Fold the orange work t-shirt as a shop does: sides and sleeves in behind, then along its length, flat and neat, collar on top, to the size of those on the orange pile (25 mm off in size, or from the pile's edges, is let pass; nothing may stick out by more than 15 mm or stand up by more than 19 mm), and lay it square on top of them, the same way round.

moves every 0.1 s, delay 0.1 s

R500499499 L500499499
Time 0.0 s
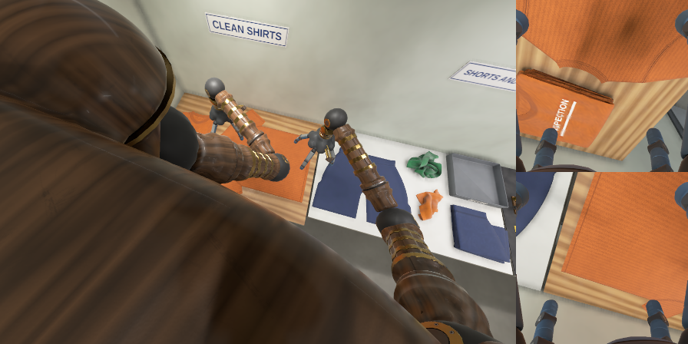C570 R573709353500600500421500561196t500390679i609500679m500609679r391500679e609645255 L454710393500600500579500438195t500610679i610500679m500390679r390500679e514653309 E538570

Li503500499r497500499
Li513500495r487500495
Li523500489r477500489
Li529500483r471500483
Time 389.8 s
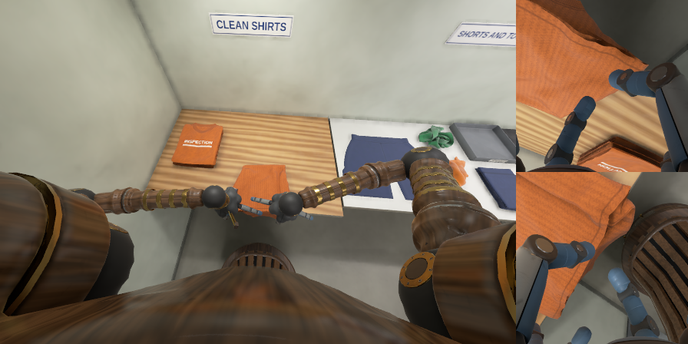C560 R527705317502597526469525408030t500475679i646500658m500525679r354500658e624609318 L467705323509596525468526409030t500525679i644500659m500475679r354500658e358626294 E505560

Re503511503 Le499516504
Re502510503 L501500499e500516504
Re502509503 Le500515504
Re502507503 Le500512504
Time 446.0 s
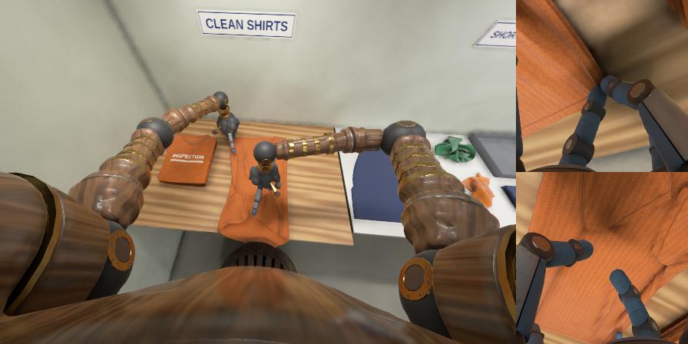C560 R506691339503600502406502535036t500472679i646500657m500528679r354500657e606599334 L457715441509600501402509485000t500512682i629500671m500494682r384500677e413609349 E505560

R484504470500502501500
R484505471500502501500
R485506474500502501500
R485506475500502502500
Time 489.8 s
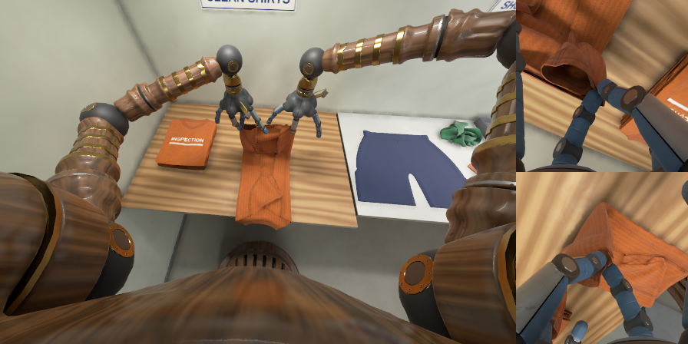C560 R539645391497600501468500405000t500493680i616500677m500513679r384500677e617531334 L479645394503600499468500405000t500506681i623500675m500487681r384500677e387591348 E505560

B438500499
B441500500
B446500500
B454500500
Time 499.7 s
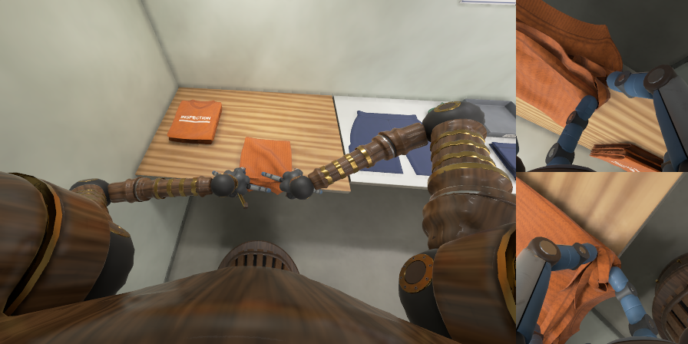C560 R541695347507587549469549418024t500478679i646500657m500522679r354500658e622580331 L478695349514586549470550419025t500522678i645500659m500478678r354500657e365628303 E505560

R499495499 L502495499
R499494499 L502493499
R498492500 L502492500
R498491501 L502491500
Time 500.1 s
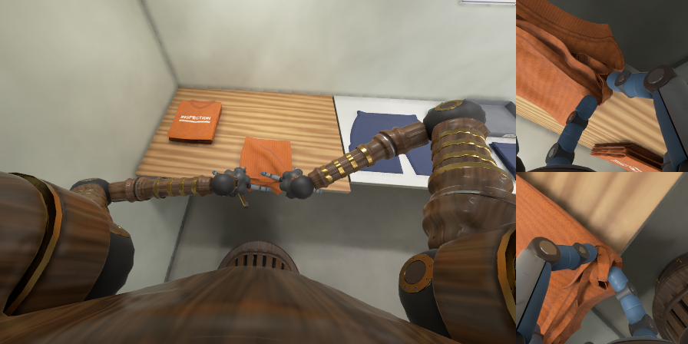C560 R540694347507587549469549418024t500478679i646500657m500522679r354500658e622579331 L478694349514586549470550419025t500522678i645500659m500478678r354500657e365629304 E505560

R498491500 L502491499
R498491500 L503491499e502497507
R498491500 L503491499
R499493499 L502493500
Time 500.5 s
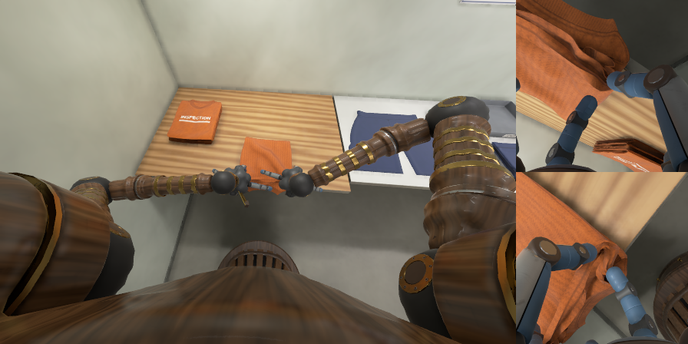C560 R539690348507587550469549418024t500478679i646500657m500522679r354500658e622577332 L479690349514586549470550419025t500522678i645500659m500478678r354500657e366628305 E505560

R499495499 L502495499
L501497499
hold
R500499499
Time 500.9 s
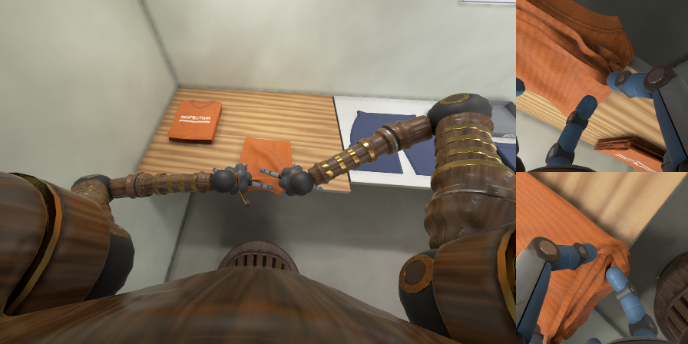C560 R539688348507587549469549418024t500478679i646500657m500522679r354500658e622575332 L480688349514586549470550419025t500522678i645500659m500478678r354500657e367628306 E505560

hold
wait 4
R500499502498500500500t500496500m500505500 L501498502499500501500t500504500m500496500
R500498505497500500500 L502497504497500501500
R501497507496500501500 L503497507495500501500
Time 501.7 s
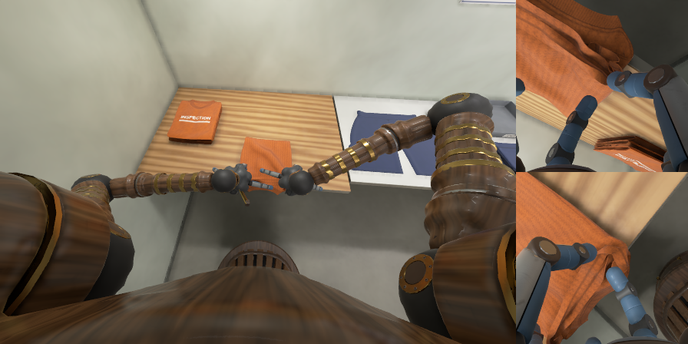C560 R538688348507587549469548418026t500477679i646500657m500522679r354500658e622575332 L480688350513587548470550419026t500523678i645500659m500477678r354500657e367628307 E505560

R501497508494500501500 L503497508493500502500
R502497510493500501500 L504496509492500503500
R502497512493500501500 L504496511492500503500
R501497514492500502500 L505496513491500502500
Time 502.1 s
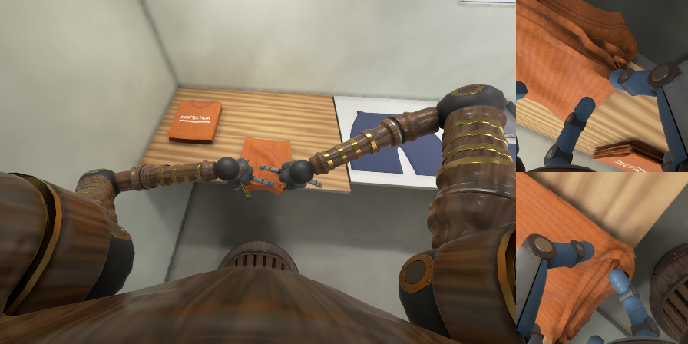C560 R539687352506591541469541414033t500474679i646500657m500526679r354500658e623569332 L481687353511591539469541414032t500526678i645500659m500474678r354500657e371627312 E505560

R501497515491500502500 L504497514490499503500
R501498516490499502500 L505498516490499503500
R501501517490499502500 L506500517489500503500
R500503518490500502500 L505503517489500503500e519493522
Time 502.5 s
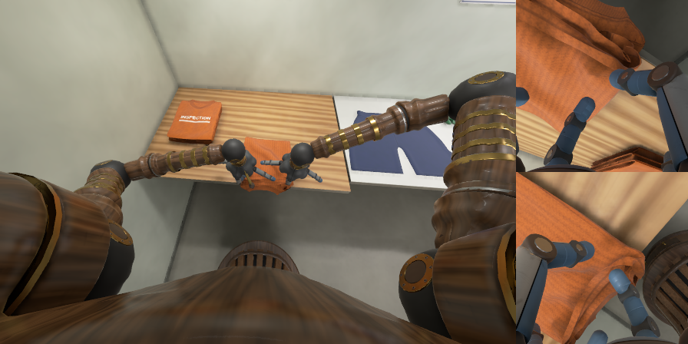C560 R539687358504596529469528409033t500474679i646500657m500527679r354500658e623562332 L483686359507597525468526409032t500526678i645500659m500474678r354500657e377626320 E505560

R501504518490500502500 L505505516489499503500
R501506516490500502500 L505507515489499503500
R501508514490500502500e492502505 L505509513489500503500e512499510
R500510510491500502500e492506505 L504510510490500503500e519497514
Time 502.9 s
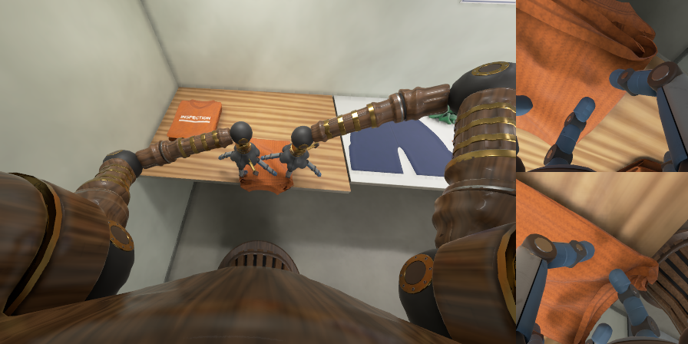C560 R540689366501599513468513406033t500474679i646500657m500527679r354500658e621559333 L485688366502600507468508406032t500526678i645500659m500474678r354500657e386623328 E505560

R500511508492500502500 L503511507490499504500
R501511505492500502500 L502511505491499503500
R501511503492500501500 L501511503492500502500
R500511500493500501500 L500510501493500502500
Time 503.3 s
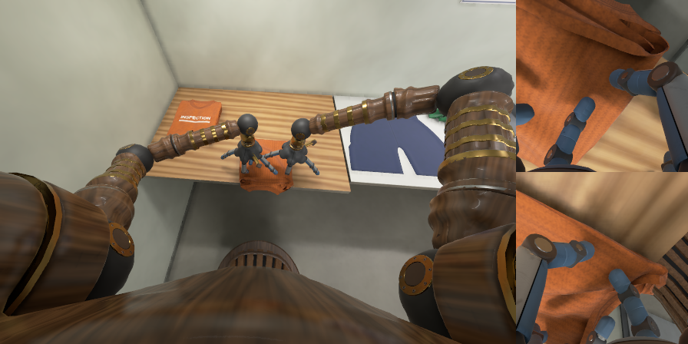C560 R540694369498600500468499405033t500474679i646500657m500527679r354500658e618563334 L487693369497600491468491406032t500526678i645500659m500474678r354500657e393623333 E505560

R500509500495500501500 L501509500494500502500
R500507499496499501500 L501508500495500502500
R500506499496499501500e494509503 L500506500496500501500
L499503500
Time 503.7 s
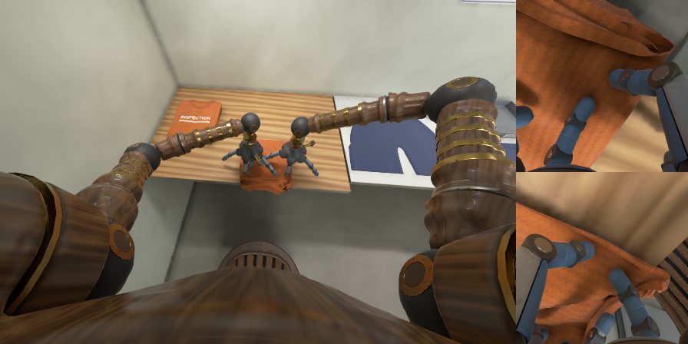C560 R540698369496599490469490406033t500474679i646500657m500527679r354500658e617568335 L487698370494598481469480407032t500526678i645500659m500474678r354500657e399624335 E505560

hold
hold
Lm501500501
hold
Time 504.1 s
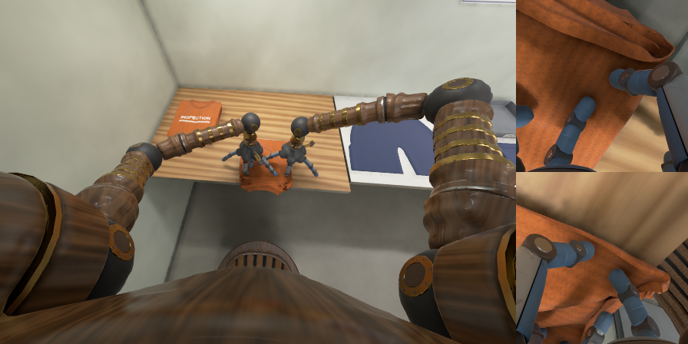C560 R540699369496599488469487406033t500474679i646500657m500526679r354500658e616569335 L487699370494598480469479407032t500526678i645500659m500474678r354500657e399624335 E505560

hold
Rt500499500
hold
Lm500499500
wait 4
R499500498501500499500t500494500m500505500 L500499497501500500500t500506500m500493500
R499500496t500487500m500511500 L499499495503500499500t500511500m500486500
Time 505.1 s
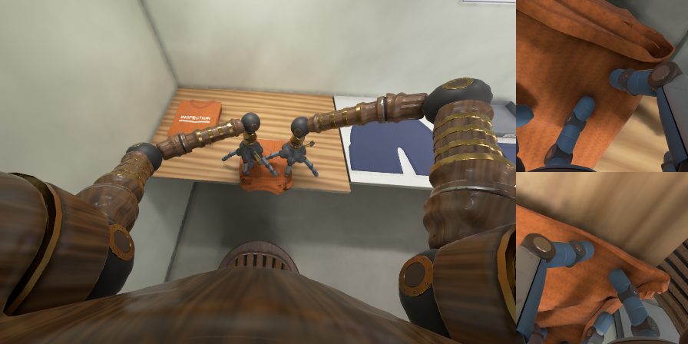C560 R540699369496599488469488406034t500473679i646500657m500527679r354500658e616569335 L487699370493598480469479407033t500526678i645500659m500474679r354500657e399624335 E505560

R499499495502500500500t500480500m500516500 L498500495503500499500t500515500m499479500
R499499495502500500500t500476499m500518500 L498500495503500499500t500517500m499474499
R499500496t500474499m500519501 L499500496503500499500t500517501m500472499
R499500496501500499500t500474498m500519500 L499500496502500499500t500517500m500471498
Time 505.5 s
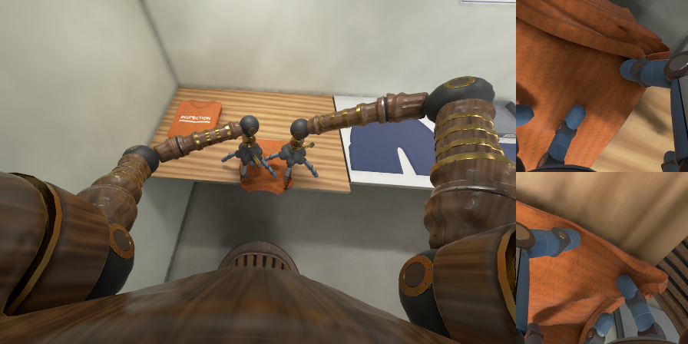C560 R539699368497600491469490405075t500449678i646500657m500544678r354500658e617568335 L486699368495599485469484406075t500545679i645500659m500451678r354500657e397625333 E505560

R499500496t500478498m500519500 L499500496502500499500t500514500m500474498
R499499496501500500500t500485499 L499500496502500500500m500481499
R499499496501500500500t500496500 L499500495502500500500m500489500
R499499496t500507502i498500502m500487498r502500502 L499500495t500493499i500500499m500508502r501500502
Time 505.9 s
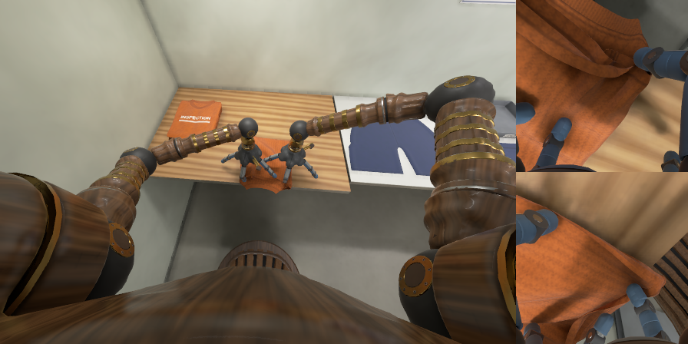C560 R539700367497600492469492405120t500423676i646500657m500563679r354500658e616567335 L486699367496599488468487406118t500561679i645500659m500424676r354500657e395626332 E505560

R499500496501500499500t500521500i495500504m500471494r507500506 L498500496501500499500t500483496i497500503m500527499r504500504
R499500496t500529497i492500506m500461488 L499500496502500499500t500502500i502500498m500504502r500500501e497498500
R498499496501500500500t500524496i492500506m500471491r508500506 L499499496m500500502r499500499e497498500
R499499496t500513498i492500506m500487498r508500506 L499499496501500500500t500502502m500501502
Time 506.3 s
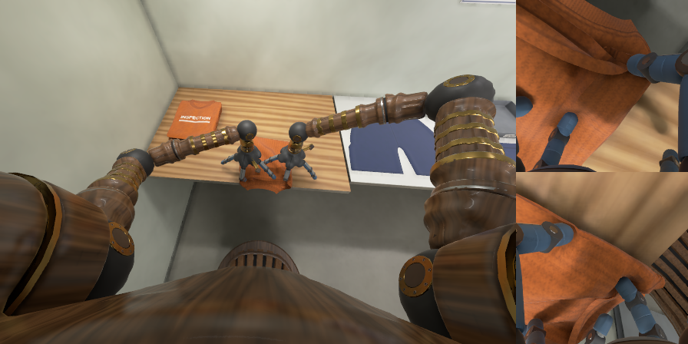C560 R538700365498600493469493405063t500449675i640500662m500531671r360500663e616567336 L485699366497599491468490406100t500556678i643500660m500436678r355500658e392626330 E505560

R499499496501500500500t500504501i492500505m500500504r508500506 L499500495501500500500t500487498i497500502m500517498r502500501
R499499496t500500503i492500505m500505506r508500505 L499500495t500481496i492500506m500526495r505500504
R499499496501500500500t500499503i492500505m500506505r508500505 L499500496501500499500t500489498i492500506m500516497r507500506
R499500496t500499502r508500505 L498500496t500495500i492500506m500506500r506500505
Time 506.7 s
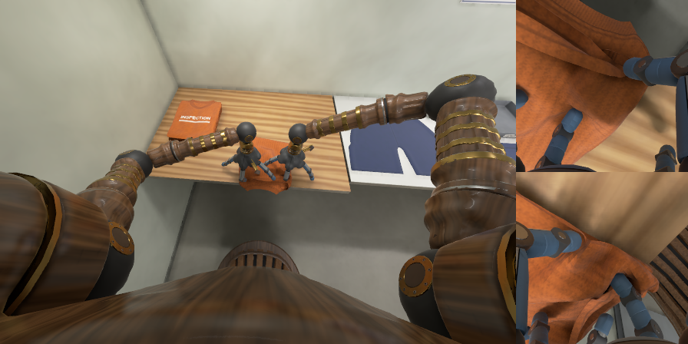C560 R538700364498600495469494405054t500455677i630500669m500528674r370500670e616567336 L485699364497600492468491406071t500543676i640500662m500453676r363500665e391626329 E505560

R499500496i496500503m500502503 L498499496501500500500i492500506r505500503
R499500496i499500501m500502502r501500500 L499499496501500500500t500499502i492500505m500498502r503500502
R499499496501500499500i504500498r495500496 L499499496501500500500i492500505m500498501r498500498
R499499495i507500496m500502501r491500494 L499500496501500500500i496500503r493500495
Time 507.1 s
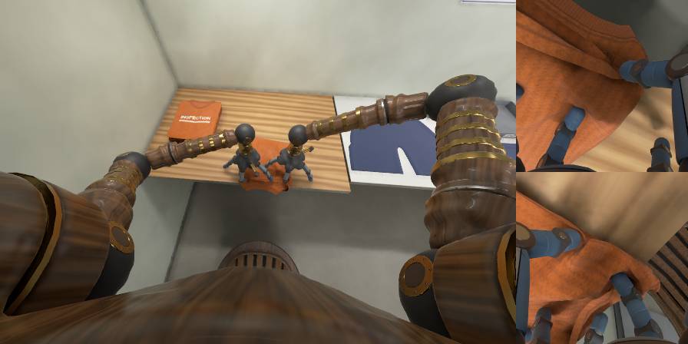C560 R537700363498600495469495405058t500453678i626500672m500531677r376500673e617567335 L484699363498600493468493405068t500541677i630500669m500454677r372500672e390627328 E505560

R499500495i509500495r490500494 L499500496i502500499m500499501r491500493
R499500496t500500501i508500495r491500494 L499500496501500500500i506500496r490500492
R499500496i507500495m500502501r493500495 L499499496i508500495m500499501r490500492
R499499496i505500496r494500496 L499499496i508500495r490500492
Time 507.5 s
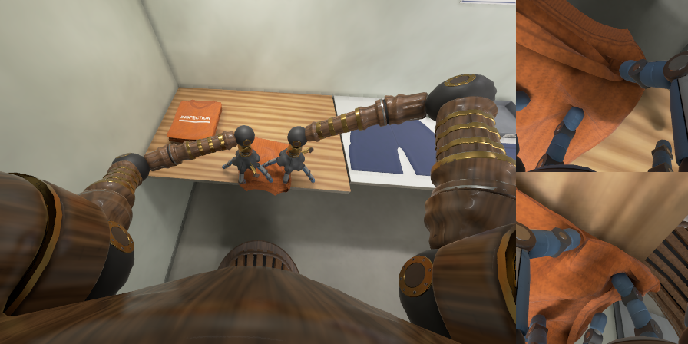C560 R537700361499600496469496405060t500453679i636500666m500532678r364500666e616566336 L484699362498600495468495405069t500541678i632500668m500452678r368500669e389627327 E505560

Ri504500496m500501501r496500497 Li506500496r490500492
Ri503500497r497500498 Li504500497
R500500499i503500498r498500498 Lt500501501i503500497r493500494
Rt500501499r496500496 Li503500497
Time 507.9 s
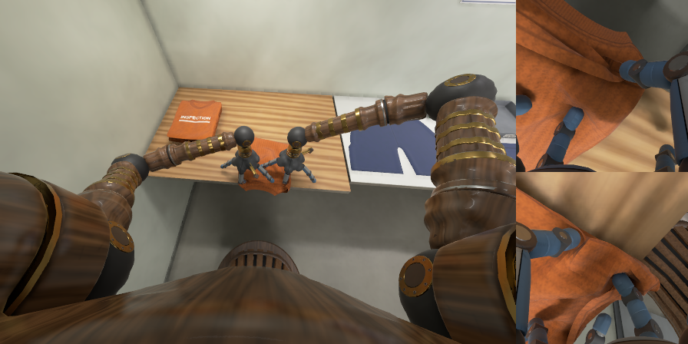C560 R537700361499600496469496405061t500453679i641500661m500533679r360500663e616566336 L484699361498600495468494405070t500541678i640500663m500451679r361500664e388627326 E505560

Ri501500499r496500496 Lr495500496
Rt500501500i501500499 Lt500499500i502500498
hold
Li501500499r497500497
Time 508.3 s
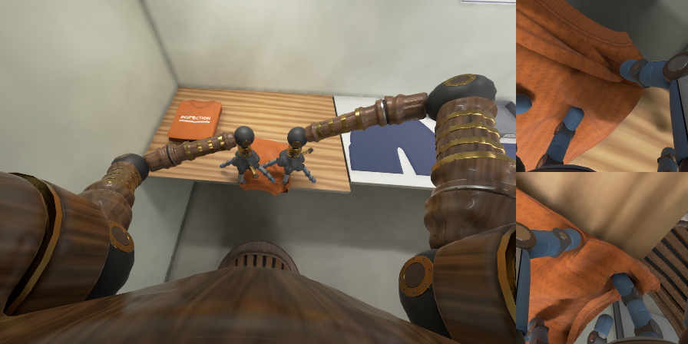C560 R537700361499600496469496405060t500453679i641500662m500533679r361500664e616567336 L484699361498600495468494405071t500541679i642500660m500451679r358500661e388627326 E505560

hold
hold
Rr494500495 Li501500500
hold
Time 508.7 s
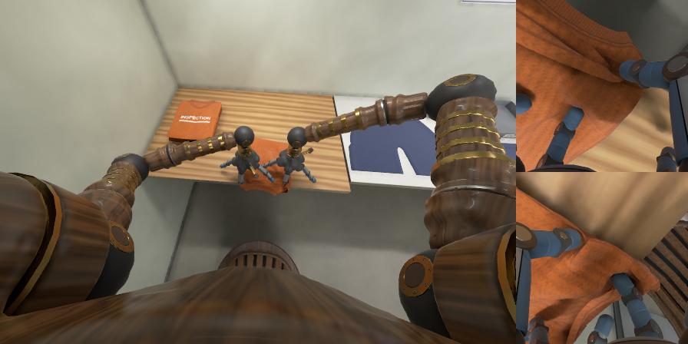C560 R537700361499600496469496405060t500453679i642500662m500533679r361500664e616567336 L484699361498600495468494405070t500541679i643500660m500451679r359500662e388627326 E505560

Ri503500497
Li500500499
hold
Li501500499
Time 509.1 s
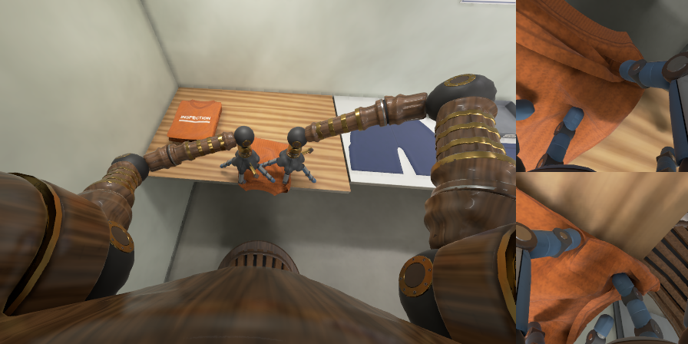C560 R537700361499600496469496405060t500453679i641500662m500533679r355500659e616567336 L484699361498600495468494405070t500541679i643500661m500451679r359500662e388627326 E505560

hold
hold
L500500498
R500499499499500501500 L499500497
R500498500497500501500 L499499496
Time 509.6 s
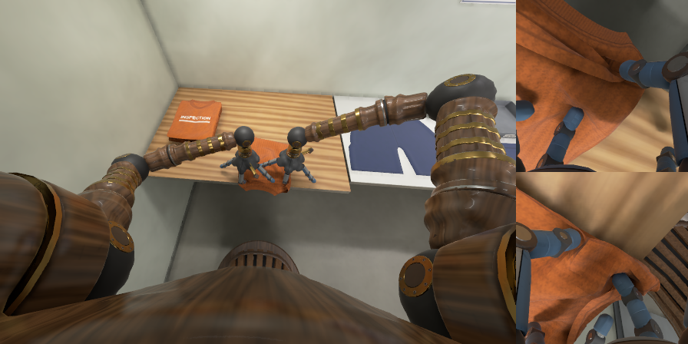C560 R537700361499600496469496405060t500453679i640500662m500533679r355500659e616567336 L484700361498600495468494405070t500541679i642500661m500451679r359500662e388627326 E505560

R500498500497500501500 L499499496
R500499499498500501500e498502501 L499499496
R500499499498500501500m500499500e498501501 L499499496
L499499495
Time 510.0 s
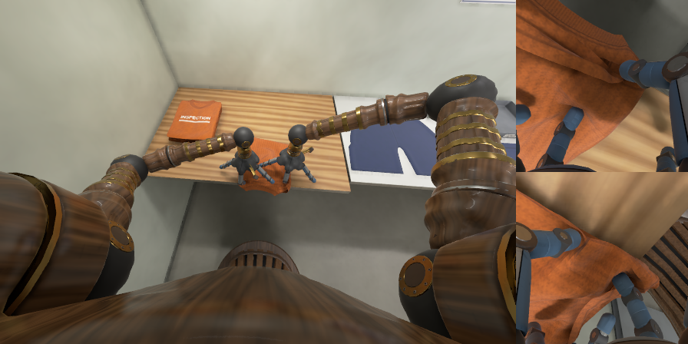C560 R537699361497600492469491405060t500454679i640500662m500533679r355500659e617567335 L483699360498600495468494405070t500541679i642500661m500451679r359500662e387628326 E505560

L499499495
Rt500501500 L499500494
L499500495
L499499495
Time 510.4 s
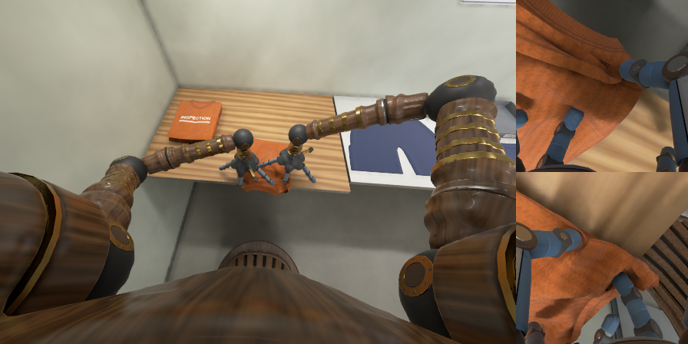C560 R537700361497600491469491406059t500454679i640500662m500532679r355500659e617567335 L483700358498600495468495405070t500541679i642500661m500451679r359500662e387628325 E505560

L499499495
L499499496
L499499497
L499499497
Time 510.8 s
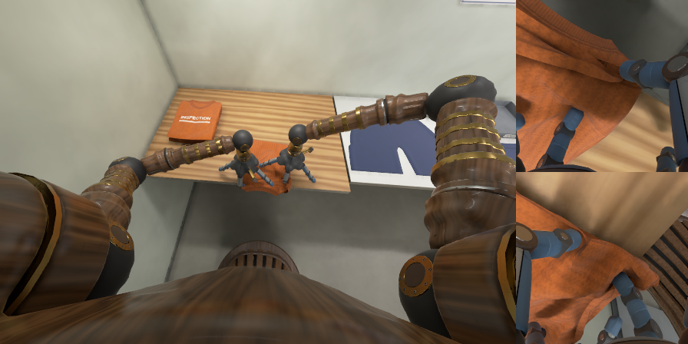C560 R537699361497600491469491406059t500454679i640500662m500532679r355500659e617567335 L482699356498600495468495405070t500541679i642500661m500451679r359500662e386629324 E505560

L500500497
hold
L500499499
hold
hold
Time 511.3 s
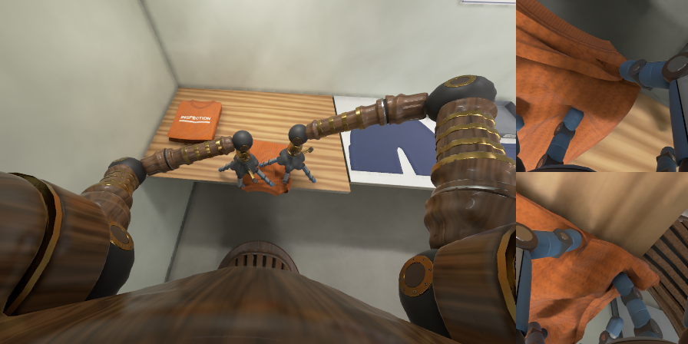C560 R537699361497600491469491406059t500454679i640500662m500532679r355500659e617567335 L482699356498600495468494405070t500541679i642500661m500451679r359500662e386629324 E505560

hold
R500497499t500502499m500498499 L500497499t500498499m500503499
R500494499t500505498i503500498m500493497r502500501 L500495499t500493497i501500499m500511497r498500498
R500493499t500508497i499500501m500489495r506500505 L500493499t500487495i497500502m500520493r501500501
R500493499t500509497i495500504m500487494r508500506 L500493499t500484494i494500505m500524491r504500503
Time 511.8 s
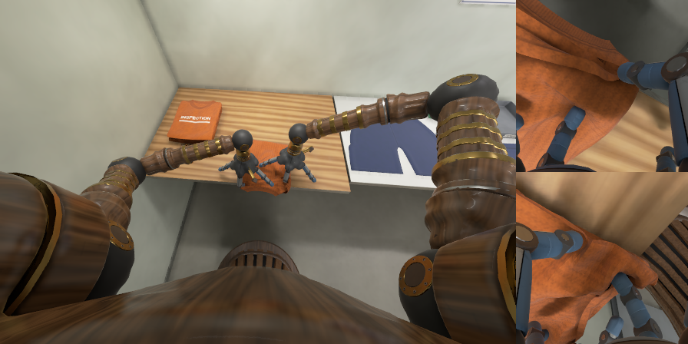C560 R537698361497600491469491406051t500458678i642500662m500528677r357500660e617566335 L482698356498600495468494405059t500536677i641500662m500457677r360500663e386629324 E505560

R500494499i491500507m500492497r508500506 L500494499t500490497i493500505m500515495r506500505
R500494499t500502500i492500506m500498500r508500506 L500494499t500515505i505500496m500488506r494500494
Rt500498501i494500504m500503502r508500505 Lr491500493
Rt500497502i497500502m500504503r508500505 L500498499i509500492r491500492
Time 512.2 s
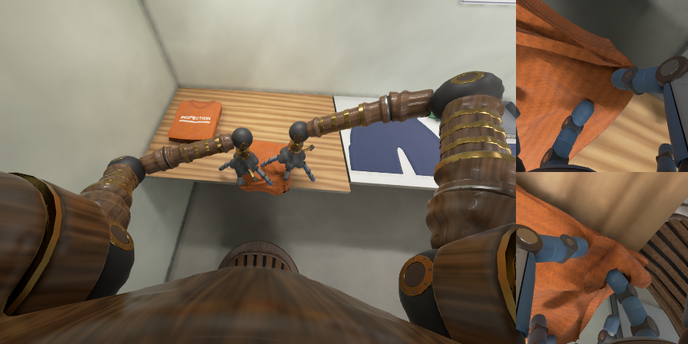C560 R537696361497600491469491406036t500464676i633500668m500520674r367500668e618565335 L482696356498600495468494405048t500534677i638500665m500466675r361500663e386628324 E505560

Rt500497502m500504503r506500504 Li507500494
Ri501500499m500504502r502500501 Lr498500498
Rt500500502i511500492m500515503r484500489
R500498498501500500500t500504501m500511502r484500489 L500498499501500500500t500495500m500504500
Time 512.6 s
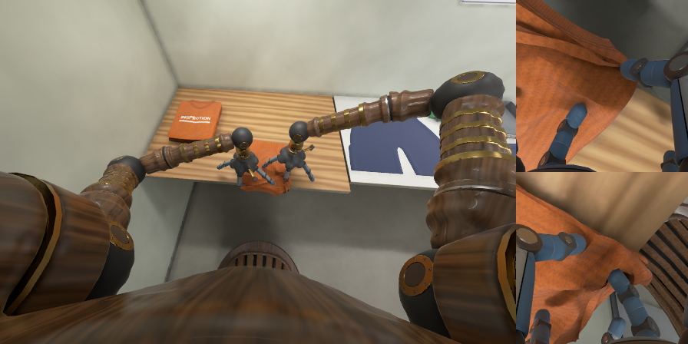C560 R537696361497600491469490406045t500461678i632500669m500525677r372500671e618565335 L482696356498600495468494405065t500543679i646500657m500458678r355500658e386628324 E505560

R500496496502500500500i510500492r485500489 L500497498502500499500
R500495495504500499500 L499495497504500499500t500495500m500504500
R500493494505500499500i505500496 L499494496505500499500t500496500m500504500
R500492492506500499500i504500496r497500497 L499493495506501499500t500499500m501500500
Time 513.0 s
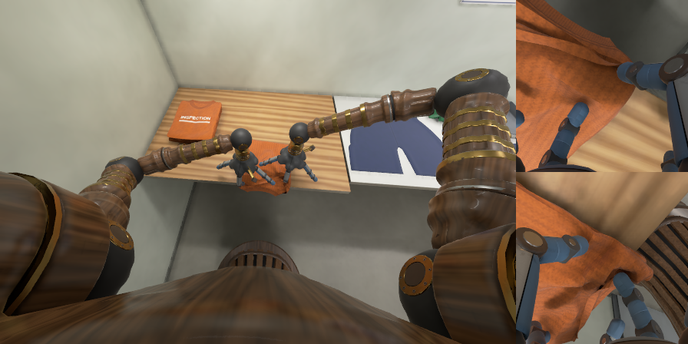C560 R537694360498600495469495405050t500465679i642500661m500535679r356500660e618563335 L482694355499600499468499405056t500537679i646500657m500462678r354500658e384628323 E505560

R501491491507501499500 L499492495506501499500t500494498i498500501m500508497r502500502
R501491490508501499500 L498492495507500498500t500499500i499500500m500501500r499500500
R501491490509500498500e500490500 L498492495508500498500t500497499i499500500m500504499r500500501
R500491489509500498500 L499491494509501498500t500491496i496500504m500512495r505500504
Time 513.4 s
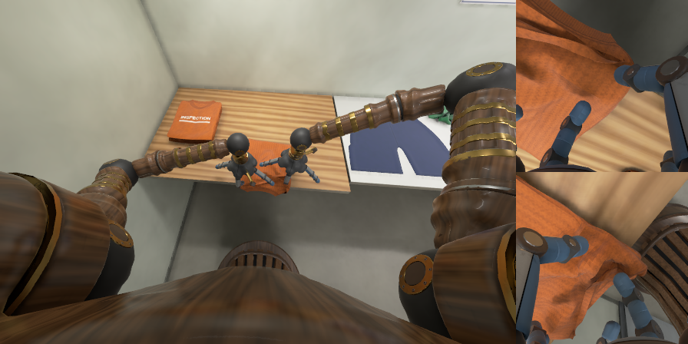C560 R537691357499600507468506406050t500465679i646500658m500535679r357500660e620559334 L481691354502600509468509406048t500533678i644500659m500466677r354500657e381627321 E505560

R499491487509500498500r496500496 L499491493509501497500t500501501i502500499m500499501r500500499
R500492486510500498500 L499493491509501497500t500497499i498500502m500504499r502500501
R501494485511500498500 L498494491510500498500t500506503i502500498m500493504r496500497
R501496484511501498500 L498495490511500498500
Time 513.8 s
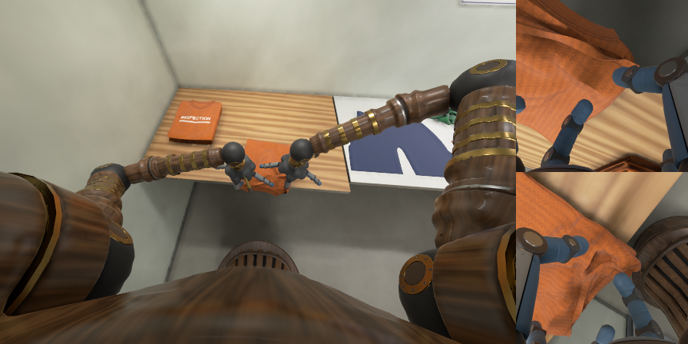C560 R537687352502598521468521408050t500465679i646500657m500535679r356500660e620558333 L481688352506597523467524409040t500530677i643500660m500470676r357500659e376628317 E505560

R500498484511501498500 L498497489511501498500
R499499484511500498500 L498499488510501497500
R499501483511500498500 L498500488510501497500e489500489
R499502482511500498500 L498501488510500498500e490500491
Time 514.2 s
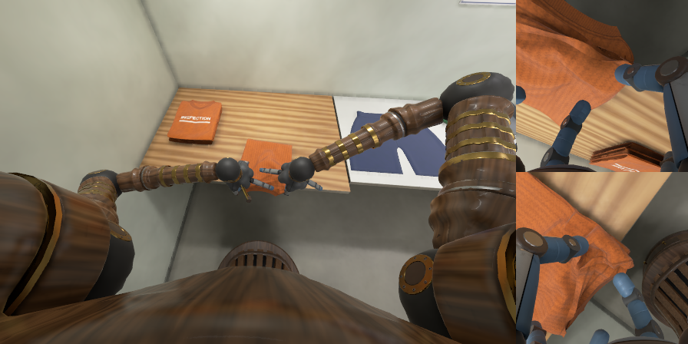C560 R537686346505593537468537413050t500465679i646500657m500535679r357500660e621564333 L480687348510592538468539414049t500534679i646500658m500465679r353500657e371628311 E505560

R499503482511500498500 L498502488510500498500
R499503484510501498500 L498503487509501498500
R499505484510501498500 L498504487509501498500
R499505484509500498500 L498504488509501498500
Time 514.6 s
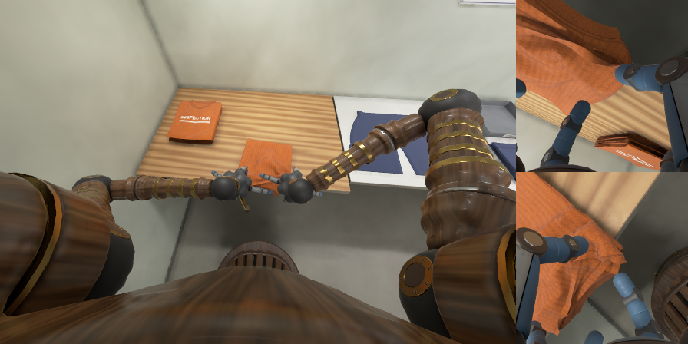C560 R537687340507586551469551420050t500465679i646500657m500535679r357500660e617575335 L480687343513585551469553421049t500534679i646500658m500465679r353500657e367628306 E505560

R499505486508500498500 L498504489508501498500
R500504487507501498500 L498503490506500498500
R499504488507500498500 L499503491506500498500
R499504490506500499500 L500503492505500498500
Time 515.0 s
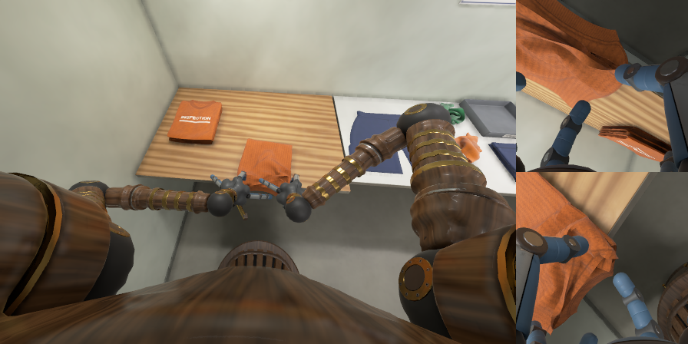C560 R537689334510579561470561426050t500465679i646500657m500535679r357500660e611586336 L479689339516578561470562428049t500534679i646500658m500465679r353500657e364629302 E505560

R500503492505500499500 L500502493504500499500
R500501494504500499500 L500501495503500500500
hold
R500500498
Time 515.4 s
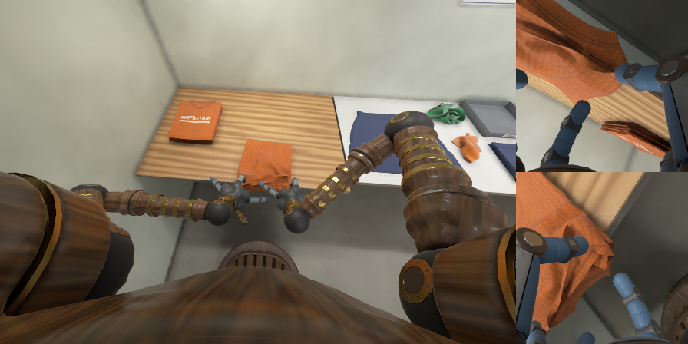C560 R536690332511574566471566431050t500465679i646500657m500535679r357500660e607592337 L479690337517574565471567432049t500534679i646500658m500465679r353500657e364630299 E505560

hold
hold
R501500500
R501500501 L500500501 B499500500
R501499503 L500500503 B497500500
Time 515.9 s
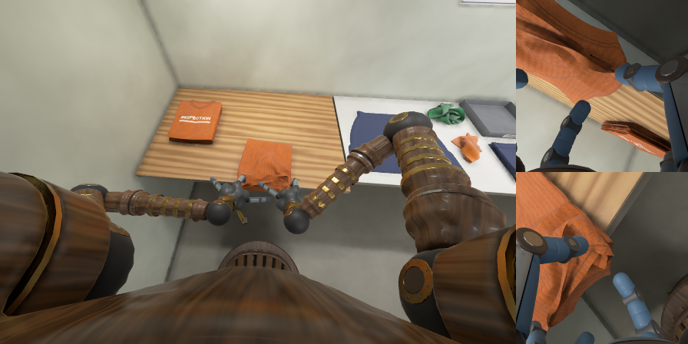C560 R536690332511574566471566431050t500465679i646500657m500535679r357500660e606593337 L479690337517574565471567431049t500534679i646500658m500465679r353500657e364630299 E505560

R501499504 L501499504 B494500500
R501499505 L501498505 B493500500
R501499507 L501499507 B491500500
R501500509 L501500509 B490500500
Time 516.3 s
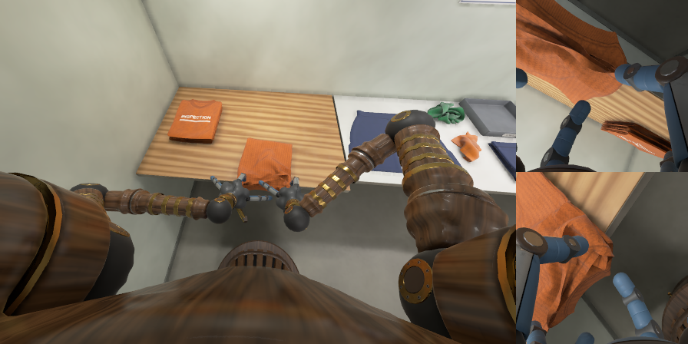C560 R537690334511574566471566431050t500465679i646500657m500535679r357500660e607591337 L479690339517574565471567431049t500534679i646500658m500465679r353500657e364629300 E505560

R501500510 L502500510 B489500500
R502499512 L502499511 B488500500
R502499513e503489501 L501499512 B486500500
R501499513e502488502 L501499513 B485500500
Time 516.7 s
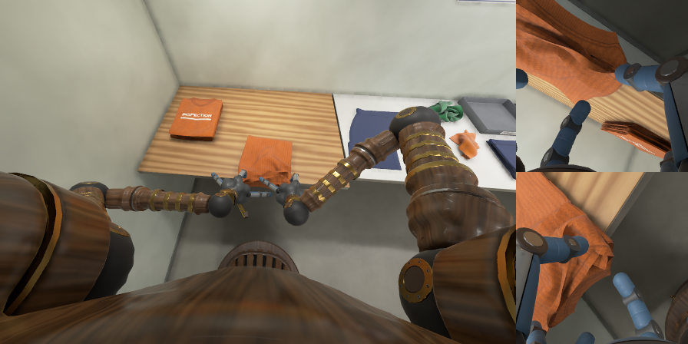C560 R537690339511574566471566431050t500465679i646500657m500535679r357500660e609588337 L479690344517574565471567431049t500534679i646500658m500465679r354500657e364629301 E505560

R501499513 L502499514 B485500500
R502499514 L502499515 B485500500
R502500515 L502499515 B484500500
R502500515 L502499515e501495508 B484500500
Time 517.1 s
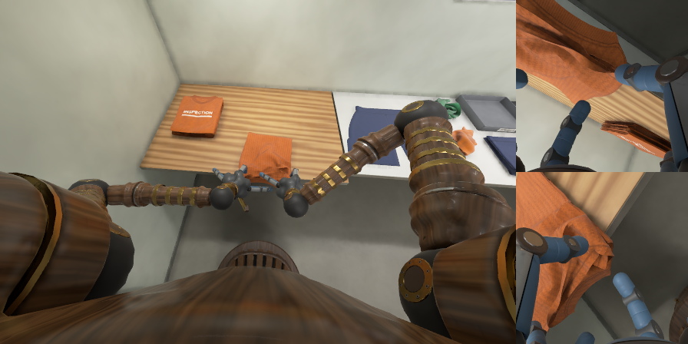C560 R538690345511574566471566431050t500465679i646500657m500535679r357500660e610584338 L480690351517574565471567431049t500534679i646500658m500465679r354500657e365628303 E505560

R502499515 L502499514e501495508 B484500499
R502499514 L501499514e500496507 B484500499
R501499514 L501500514 B485500500
R501499513 L502499513 B486500500
